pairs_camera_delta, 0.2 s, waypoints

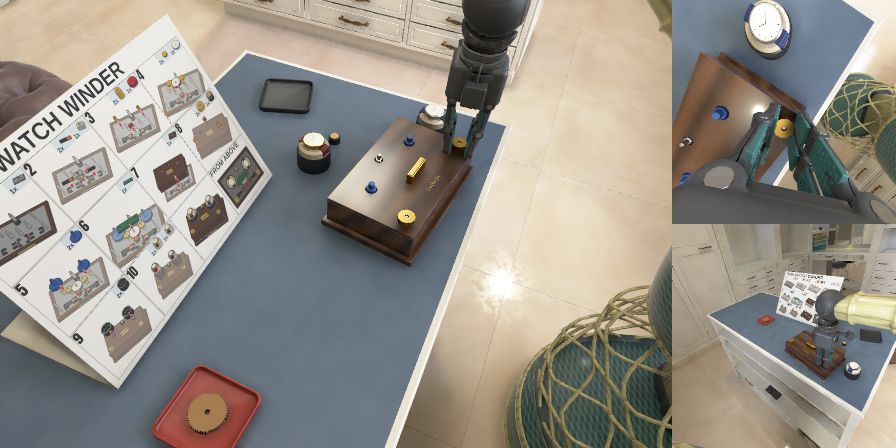R 205 -141 878, -3 65 76, 97 21 -14, 22. Base. Camera 653, 3 -65 -76

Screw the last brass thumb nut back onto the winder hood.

position x=+0 y=+0 z=+0 grip=+11 | base forward=+0 left=+0 turn_left=+0.0
